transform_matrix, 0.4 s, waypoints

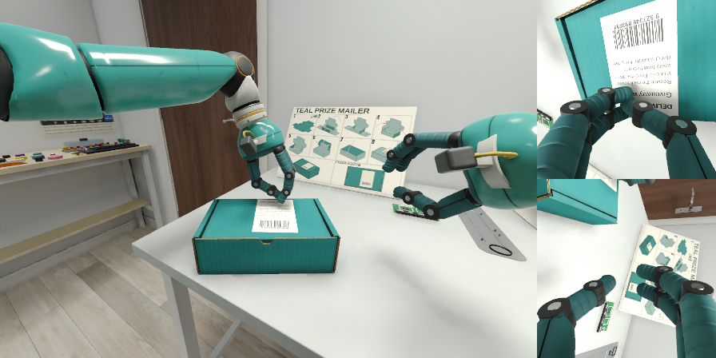R 492 -172 163, 84 29 -46, 44 14 89, 22, tips 0 -20 146, 12 19 146, -12 18 146. L 566 8 97, -7 -36 -93, 17 91 -37, 0, tips 0 2 143, 12 -2 145, -12 -2 145. Base. Head 4 20. Camera 202 6 263, 94 7 -34, 7 -100 0
right matrix: -0.320 0.440 0.839 0.492 0.947 0.139 0.289 -0.172 0.011 0.887 -0.461 0.163; gripper: 0.022; thumb: 0.000 -0.020 0.146; index: 0.012 0.019 0.146; middle: -0.012 0.018 0.146
left matrix: -0.984 0.167 -0.067 0.566 0.179 0.914 -0.365 0.008 0.000 -0.371 -0.929 0.097; gripper: 0.000; thumb: 0.000 0.002 0.143; index: 0.012 -0.002 0.145; middle: -0.012 -0.002 0.145
base: 0.000 0.000 0.000
head: 0.071 0.348

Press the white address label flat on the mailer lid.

right matrix: -0.312 0.433 0.846 0.492 0.950 0.134 0.282 -0.172 0.009 0.891 -0.453 0.163; gripper: 0.021; index: 0.012 0.018 0.146
left matrix: -0.984 0.164 -0.070 0.511 0.178 0.914 -0.365 0.005 0.004 -0.371 -0.929 0.100; thumb: 0.000 -0.007 0.138; index: 0.012 0.008 0.140; middle: -0.012 0.008 0.140
head: 0.068 0.348
